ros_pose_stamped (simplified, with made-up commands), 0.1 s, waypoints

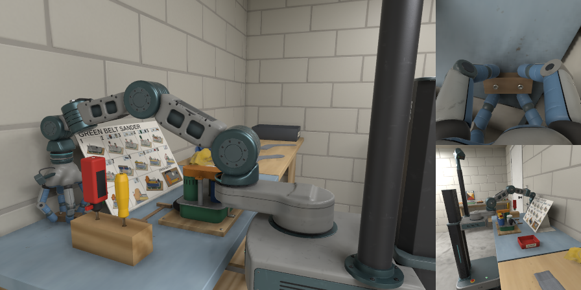R 737 30 21, 0 0 -100, 84 -54 0, 49, tips 0 -33 158, 34 0 158, 0 35 158, -35 0 158. Base. Camera 64 668 370, 29 -94 -17, -95 -30 1
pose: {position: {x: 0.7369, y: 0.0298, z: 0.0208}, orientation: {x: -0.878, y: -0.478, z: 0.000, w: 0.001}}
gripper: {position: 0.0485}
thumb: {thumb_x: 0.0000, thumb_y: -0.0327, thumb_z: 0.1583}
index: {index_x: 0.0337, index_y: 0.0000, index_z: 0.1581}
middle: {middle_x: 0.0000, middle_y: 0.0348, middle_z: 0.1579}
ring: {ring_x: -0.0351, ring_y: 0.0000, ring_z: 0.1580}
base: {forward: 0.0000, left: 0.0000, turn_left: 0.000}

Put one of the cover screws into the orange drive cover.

pose: {position: {x: 0.7369, y: 0.0297, z: 0.0207}, orientation: {x: -0.876, y: -0.483, z: 0.001, w: -0.002}}
gripper: {position: 0.0458}
thumb: {thumb_x: 0.0000, thumb_y: -0.0309, thumb_z: 0.1578}
index: {index_x: 0.0303, index_y: 0.0000, index_z: 0.1568}
middle: {middle_x: 0.0000, middle_y: 0.0313, middle_z: 0.1566}
ring: {ring_x: -0.0328, ring_y: 0.0000, ring_z: 0.1575}
